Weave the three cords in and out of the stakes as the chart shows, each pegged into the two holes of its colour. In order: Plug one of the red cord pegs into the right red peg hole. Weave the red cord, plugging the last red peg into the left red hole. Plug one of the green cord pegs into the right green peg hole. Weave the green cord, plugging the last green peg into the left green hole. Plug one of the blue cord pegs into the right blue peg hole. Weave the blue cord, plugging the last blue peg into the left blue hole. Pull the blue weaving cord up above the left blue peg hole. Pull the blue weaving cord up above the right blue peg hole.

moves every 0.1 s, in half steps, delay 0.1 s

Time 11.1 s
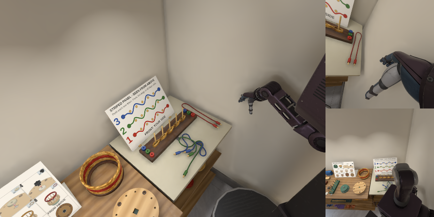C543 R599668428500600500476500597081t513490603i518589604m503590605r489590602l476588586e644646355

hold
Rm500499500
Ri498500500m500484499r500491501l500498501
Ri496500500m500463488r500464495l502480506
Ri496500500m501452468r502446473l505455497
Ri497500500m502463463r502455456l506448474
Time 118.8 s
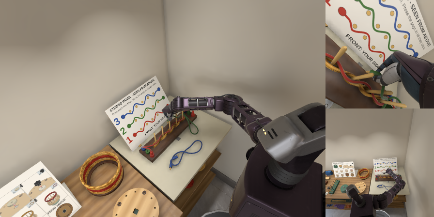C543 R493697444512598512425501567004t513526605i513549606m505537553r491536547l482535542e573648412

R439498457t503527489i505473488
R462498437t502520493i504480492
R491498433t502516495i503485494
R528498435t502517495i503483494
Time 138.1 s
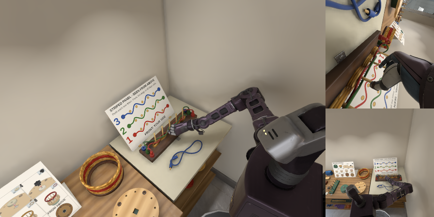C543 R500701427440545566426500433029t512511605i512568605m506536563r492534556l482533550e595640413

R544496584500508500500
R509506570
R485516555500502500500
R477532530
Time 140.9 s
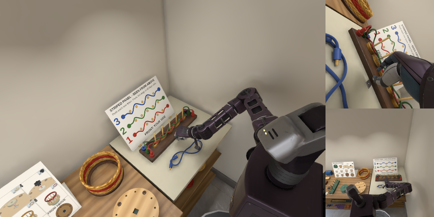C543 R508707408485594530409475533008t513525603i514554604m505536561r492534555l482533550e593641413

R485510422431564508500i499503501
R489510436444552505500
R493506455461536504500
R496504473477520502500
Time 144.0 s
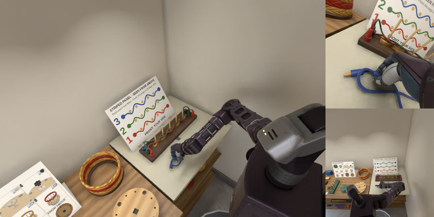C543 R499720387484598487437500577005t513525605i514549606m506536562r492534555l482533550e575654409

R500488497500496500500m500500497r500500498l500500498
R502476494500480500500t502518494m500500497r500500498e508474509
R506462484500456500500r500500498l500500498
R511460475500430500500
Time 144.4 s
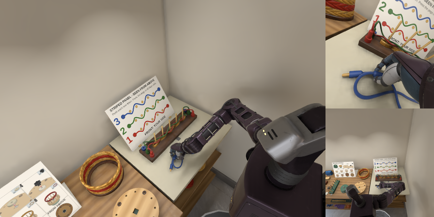C543 R499718387484598486433500574003t510526604i519547605m506536558r492534552l482533547e576653410

R513470469498412499500i497485494m500500497r500500498l500501498
R515484466498404499500
R515492466498400499500e490434515
R513496472500416500500i503483493m500501498r500501498l500501498
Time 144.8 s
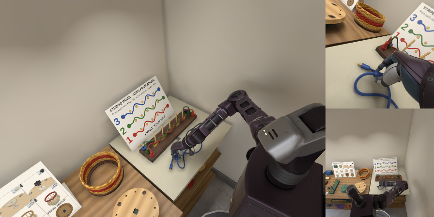C543 R502712381495598480404501528004t508527604i514549606m506537555r492534550l482534545e582643413

R507496485500444503500
R506500490499466502500t503516495i502482492
R508502494500476500500i496485493r500501499
R506504492500476497500
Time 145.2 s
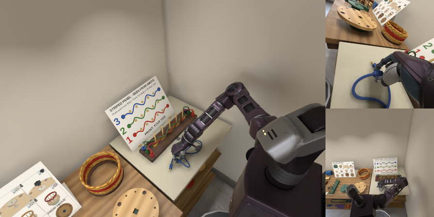C543 R505712378503598479401500485001t508528604i522547606m506537553r492534548l482535543e577633415

R506504490498476499500
R505502491500476500500t508516495i501484493r499501499
R507502498503478500500
R506502499503478500500e496502499
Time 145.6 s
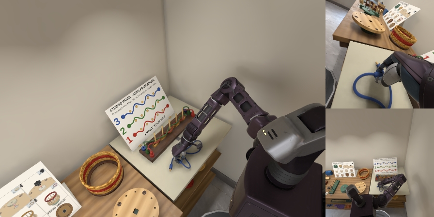C543 R506713376506598480405500469004t507527604i514548605m506537553r492535547l482535543e569625415

R509506492501460498500e523542504
R523510485497438497500e539570504
R525514482497424500500t504516495e513562497
R527526483499422502500
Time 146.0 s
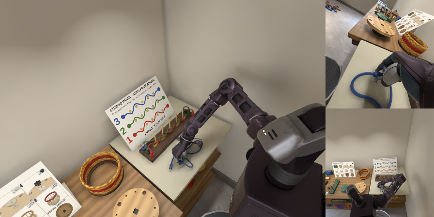C543 R509714376512598483416501446004t508527604i516548606m506537553r491536547l482535543e569629415

R521530484499432502500
R513526490500458500500
R507516495500482500500
hold
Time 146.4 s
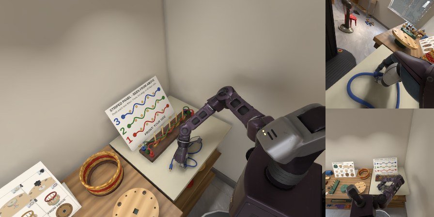C543 R513719373518598489447500415003t507527604i516548605m506537553r491536547l482535543e566638413

hold
hold
Rt503510497i499490496
Rt501502500i500498500
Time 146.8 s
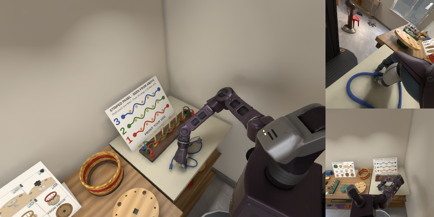C543 R513720373518598489449500414003t507527604i516548605m506537553r491536547l482535543e566639413

Rt500498500i500502500
Rt501497500i501504500
Rt501493500i500509500m500500501r500499501l500500501
Rt504493500i499510499m500499505r501498503l500499503
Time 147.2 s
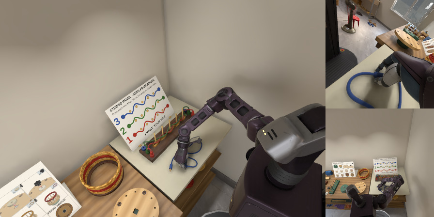C543 R513720373518598489449500414007t507524604i516550606m506537553r491536547l482535543e566639413

Rt504496500i498507499m500500505r500499505
Rt504500500m500500505l501499504
R498496499i498500500m500500505r500500502l500500503
R498490499t502501500r500500502
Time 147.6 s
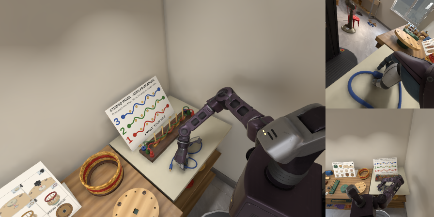C543 R513720373518598489449500414017t511519604i514559605m506537558r491534551l482534546e566639413

R500478500500502500500m500500503
R497468503498508499500r500500502l500500501
R489464509491522495500r500500502
R479470519482540493500l501500501
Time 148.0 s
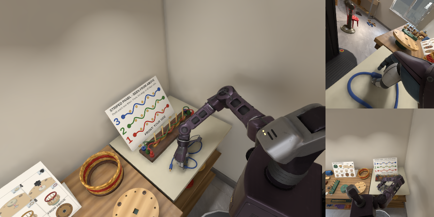C543 R513716374518598488447500415016t512520604i513559605m506537562r491534553l481534548e568637414

R472480531475558489500e524506502
R466490537469572487500r500500501e526512501
R463496542466582485500l500499500e533522499
R463500542466584485500e541538495
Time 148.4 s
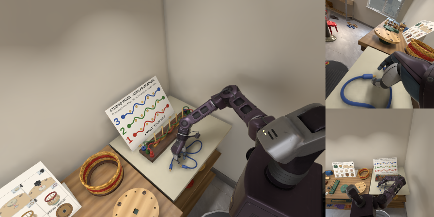C543 R508712379517593467420493440016t512520604i513559605m506537562r492534555l482534549e572637414

R465500541466584485500l500499500e545540493
R468500538468578486500l501500501e540536492
R473500532472568490500e528522495
R479500522480550493500e519514495
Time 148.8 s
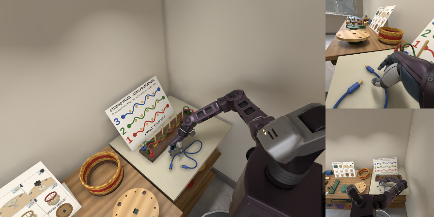C543 R500711387500581441400495494016t512520604i513559605m506537562r492534555l482533550e580644413

R487498513488532495500e513510497
hold
hold
R500500497500500500500
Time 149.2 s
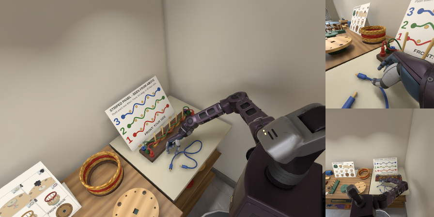C543 R497711390487574435402500520016t512520604i513559605m506537562r492534555l482533550e582646413

hold
hold
R497506485
R494514469
R490524453500498500500
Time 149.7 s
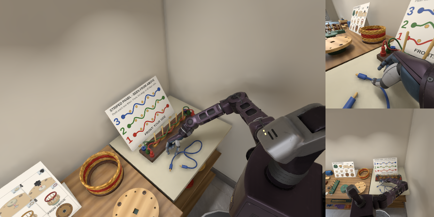C543 R496712388487574434402500520016t512520604i513559605m506537562r492534555l482533550e582646413

R488532443
R490536447
R493536458
R495528475
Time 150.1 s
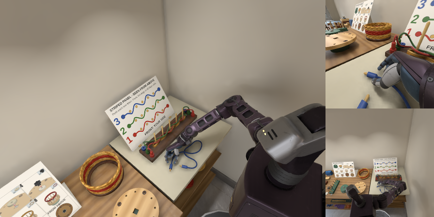C543 R494719379488574434402500519016t512520604i513559605m506537562r492534555l482533550e578650411

R497520487
R499510494
Ri500501500
Rt499506499i500495499r500500499l500500499
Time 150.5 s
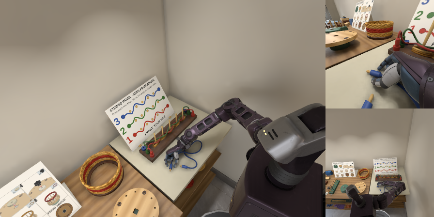C543 R494722376487574434402500519016t514520604i513559605m506537562r492534555l482533550e577653410

Rt500512497i501488497m500500497r500500497l500500498
Rt500516496i502484496
Rt500518494i502483494l500500498
Rt501519493i503482493m500500497r500500498l501500498
R501500498r500500498
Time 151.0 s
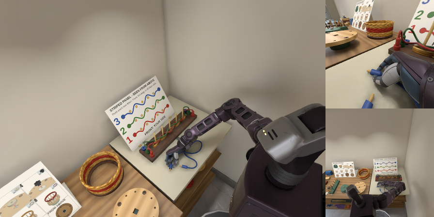C543 R494722376487574434402500519004t515527603i514551603m506537559r492534553l482533548e577653410

R500494500t501519493i503481493m500500497r500500498l501500498
R498482499t500518494i500482493m500500497r500500498l500500498
R498462499t501510497i497489496r500500498
R503440500499496502500t505505499i496494498m500500498r500500498l500500498
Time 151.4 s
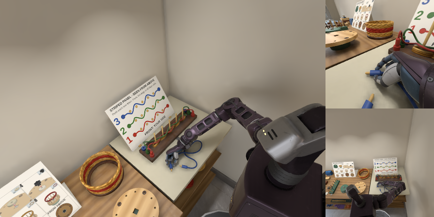C543 R494721376487574434402500519002t511529603i519550604m506537556r492534551l483533546e577652411

R506416502496490507500i500494498m500500498r500501498e521452515
R510396506493484512500t504509498i501493498m500501498e535460511
R514378509493478518500t501509497l500501499e546466507
R517370511496478523500t500511496i502490496r500501499e553466505
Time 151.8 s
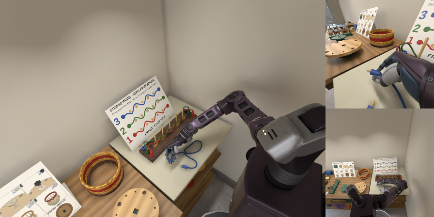C543 R495706377488572432401496513005t516527604i513551604m506537553r492535548l482533544e580643413

R521362512500482528500t499513495i502487495e558466502
R522360511503486531500t500515494i503485493l500501499e560458500
R521358510507490532500t500518493i503483492r499501499
R519356508513496532500t501520492i504481491
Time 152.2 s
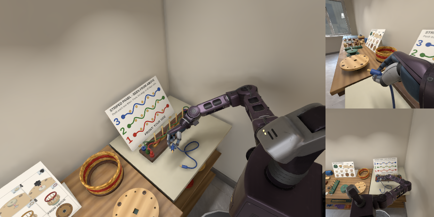C543 R499679380484570430402479501004t515528603i513551604m506538553r492535548l482534543e591636414

R520354507514498530500
R520356507514500530500t501522491i504479491
R519354508514500530500
R518354507514502527500
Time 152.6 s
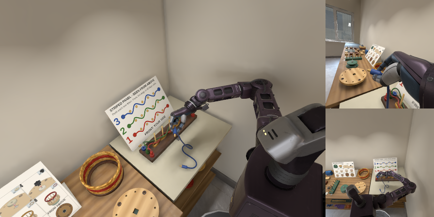C543 R502651382471571436409459496004t515528603i513551604m506538553r491536547l482535542e602628413

R515354504514504527500
R513354503514506527500
R512354502515506528500
R510354501514504530500e493472499
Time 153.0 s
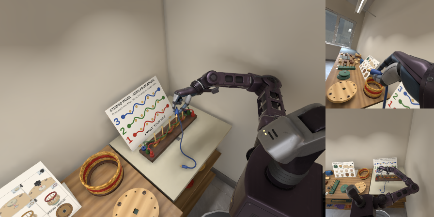C543 R505622384456570445418443493003t515529603i513551604m506538553r491536547l482535542e607623411

R505358497511504530500e485468503
R501362490510502532500e474470507
R490374478508498530500t500521491i504478490
R477388465508492530500
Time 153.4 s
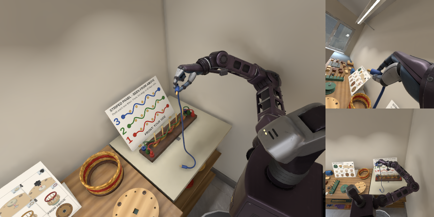C543 R507593384440564452431428490003t515529603i513551604m506538553r491536547l482535542e604617412

R466400453506488531500
R458408444504486532500
R455420442501482533500e422476505
R454428440501480533500
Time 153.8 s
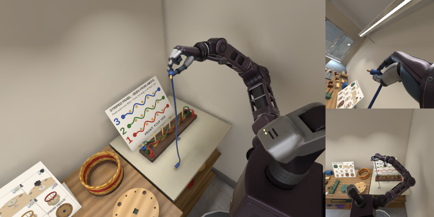C543 R501572376431553450448416482003t515529603i514551604m506538553r491536547l482535542e590612414

R455440442501480530500
R461452447499482526500
R471466460499486520500
R482480475498492514500
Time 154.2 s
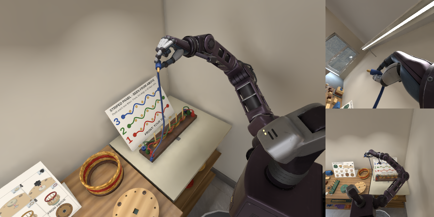C543 R492559365430539441469408475003t514529603i514551604m506538553r491536547l482535542e574609414

R493490486
Rt501519492i503480491
Rt500512496i502487495
Rt499507498i501491497
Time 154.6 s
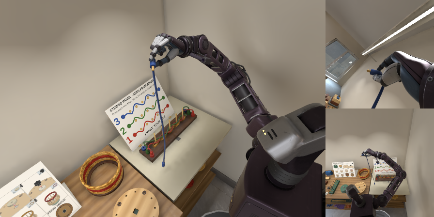C543 R490556362429534438476406475003t514529603i513551604m506538553r491536547l482535542e568609413

hold
hold
Rt500509497
hold
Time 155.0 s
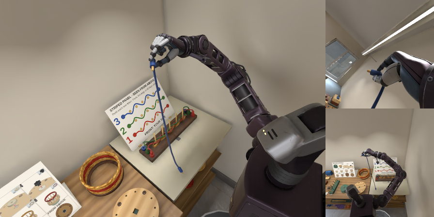C543 R490556362429534438476406475005t514527604i513551604m506538553r491536547l482535542e568609413

hold
hold
hold
hold
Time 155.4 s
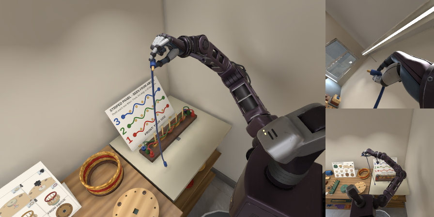C543 R490556362429534438476406475005t514527604i513551604m506538553r491536547l482535542e568609413

hold
hold
hold
hold
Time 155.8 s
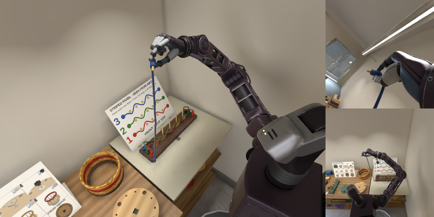C543 R490556362429534438476406475005t514527604i513551604m506538553r491536547l482535542e568609413

hold
hold
hold
hold
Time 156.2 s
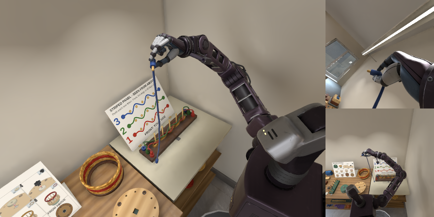C543 R490556362429534438476406475005t514527604i513551604m506538553r491536547l482535542e568609413

hold
hold
hold
hold
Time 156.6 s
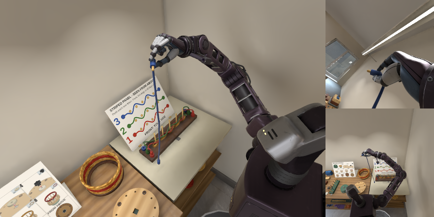C543 R490556362429534438476406475005t514527604i513551604m506538553r491536547l482535542e568609413

hold
hold
hold
hold
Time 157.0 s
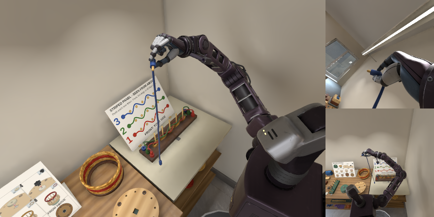C543 R490556362429534438476406475005t514527604i513551604m506538553r491536547l482535542e568609413

hold
hold
hold
hold
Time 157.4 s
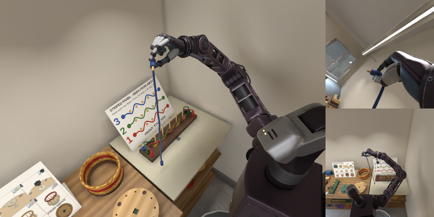C543 R490556362429534438476406475005t514527604i513551604m506538553r491536547l482535542e568609413

hold
hold
hold
hold
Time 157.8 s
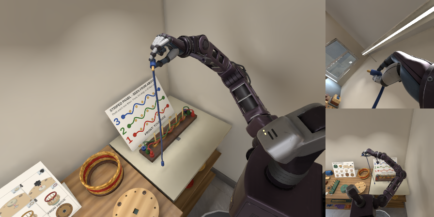C543 R490556362429534438476406475005t514527604i513551604m506538553r491536547l482535542e568609413

hold
hold
hold
hold
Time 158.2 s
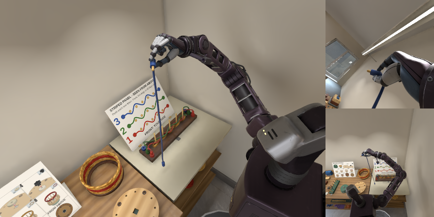C543 R490556362429534438476406475005t514527604i513551604m506538553r491536547l482535542e568609413

hold
hold
hold
hold
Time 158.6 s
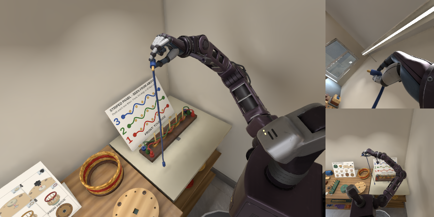C543 R490556362429534438476406475005t514527604i513551604m506538553r491536547l482535542e568609413

hold
hold
hold
hold
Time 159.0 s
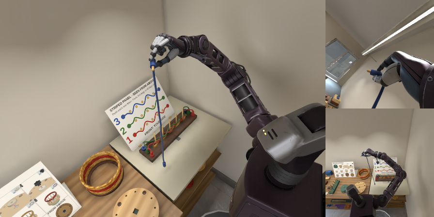C543 R490556362429534438476406475005t514527604i513551604m506538553r491536547l482535542e568609413

hold
Rt501510497i501492498
hold
hold
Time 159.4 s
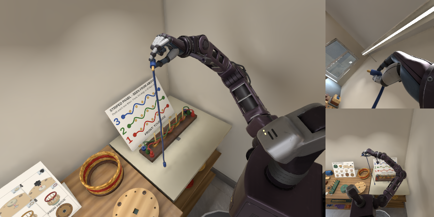C543 R490556362429534438476406475005t514527604i513551604m506538553r491536547l482535542e568609413

Rt501510497i502490497
hold
hold
hold
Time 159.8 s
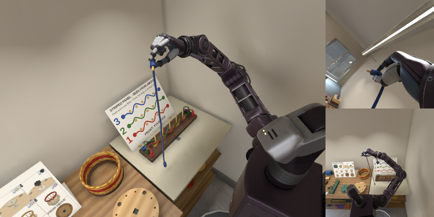C543 R490556362429534438476406475005t514528604i513551605m506538553r491536547l482535542e568609413

R503510503503500503500
R508522509506500505500
R515544520508500509500
R521562531509502511500
